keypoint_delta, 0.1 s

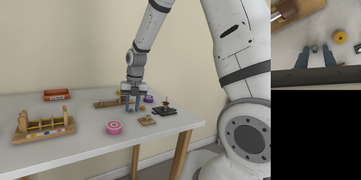R 13 306 607, 0 100 0, 99 0 13, 31. Base. Camera 324, 3 34 94, 100 -9 0

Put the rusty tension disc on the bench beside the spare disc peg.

R501485500489501499513500501 B500500500
